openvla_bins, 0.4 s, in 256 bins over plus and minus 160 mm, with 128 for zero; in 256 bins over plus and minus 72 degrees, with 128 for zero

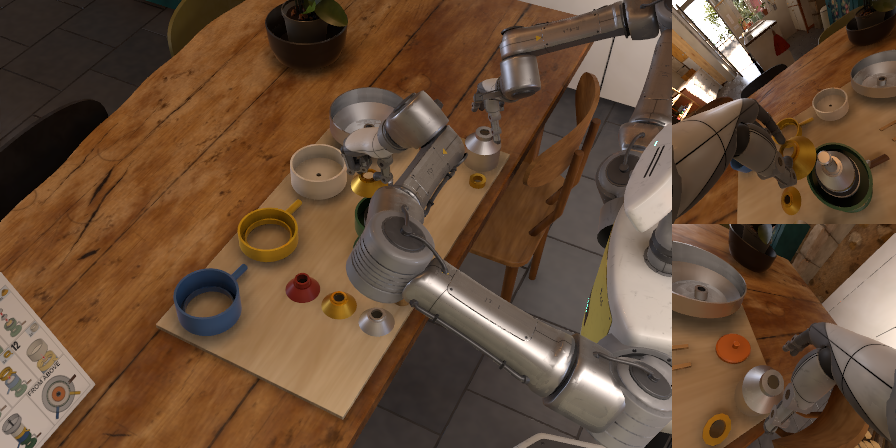R 352 -239 1973, 1 69 72, -18 -71 68, 104, tips 9 -11 133, 25 111 135, 7 113 135, -11 44 72. L 63 -95 1639, 5 65 76, 87 34 -35, 12, tips 17 -32 123, 18 -70 124, 7 -49 68, -11 -47 60. Base. Camera 1396, -1 -69 -72

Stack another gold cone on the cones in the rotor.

128 128 128 128 128 128 255 128 128 128 128 128 128 128 128 128 128 128 128 153 113 142 129 129 127 0 128 128 128 128 128 128 128 128 128 128 128 128 128 128 128
